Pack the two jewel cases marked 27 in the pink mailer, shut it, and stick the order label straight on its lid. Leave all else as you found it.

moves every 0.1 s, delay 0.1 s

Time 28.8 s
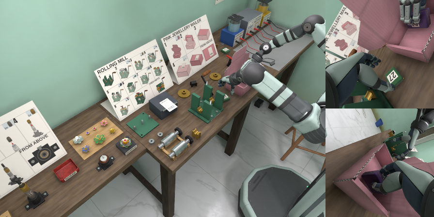C546 R620737539478597510428490431016t513525604i518553605m503553605r490552602e679644522 L585730504500600500544500410072t513503604i518418605m503418605r490418602e582642426

R497499492488498512500
R497501492488498513500
R497502493488499512500t500509497i499494498m500498499r500499500
R497502494490499510500t500503500i500498500m500499500
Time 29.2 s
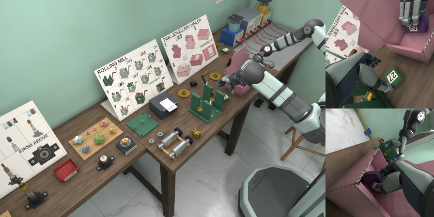C546 R618737535461592493434466433016t513525604i518553605m503553605r490552602e686656529 L585730504500600500544500410072t513503604i518418605m503418605r490418602e582642426

R498502495493499508500t500499500i500501500m500501500r500501500
R500502496496500504500
Rt500499500i500501500m500501500r500502500
R502500500501500499500i500501500m500501500
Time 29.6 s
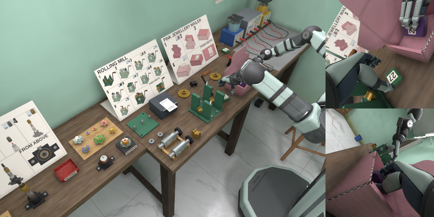C546 R617738534453587484437454437019t513523604i518555605m503554605r490553602e689662531 L585730504500600500544500410072t513503604i518418605m503418605r490418602e582642426

R503500501503500498500t500497500i500503500m500503500r500503500
R503499501504500496500t500494500i500507500m500507500r500508500
R503499501505500495500t500491500i500509500m500510500r500510500
R503500501506500495500t500489500i500511500m500512500r500511500
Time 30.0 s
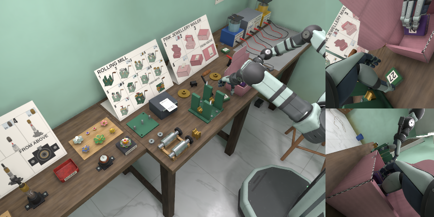C546 R618738535456589488436460435028t513519604i518560605m503559605r490559602e687659530 L585730504500600500544500410072t513503604i518418605m503418605r490418602e582642426

R503501501506500494500t500490500i500509500m500509500r500510500
R502501501506500494500
R502501500506500494500
R502501500507500494500
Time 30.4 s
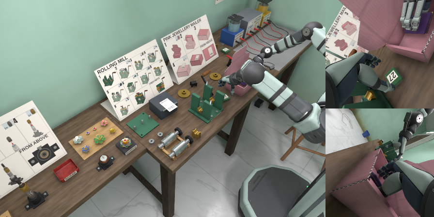C546 R619739536464593496433471432049t513508605i518570605m503570605r490570602e684653527 L585730504500600500544500410072t513503604i518418605m503418605r490418602e582642426

R501499500507500494500
R501495500506500494500
R501489499505501495500
R501481497503503496500
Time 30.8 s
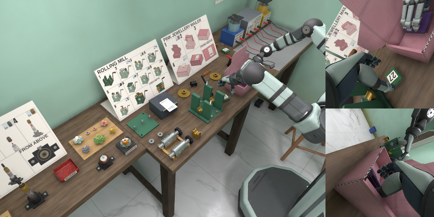C546 R620739537472596504431483430050t513508605i518570605m503570605r490571602e680646523 L585730504500600500544500410072t513503604i518418605m503418605r490418602e582642426

R501473496503504497500
R500469494502505497500
R499469493502506497500
R499475495501505498500
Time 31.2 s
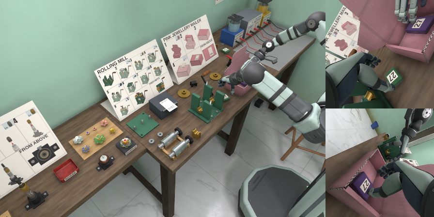C546 R620727536477597509426489434050t513508605i518570605m503570605r490571602e681633517 L585730504500600500544500410072t513503604i518418605m503418605r490418602e582642426

R499483496
R500492498500501500500
hold
hold
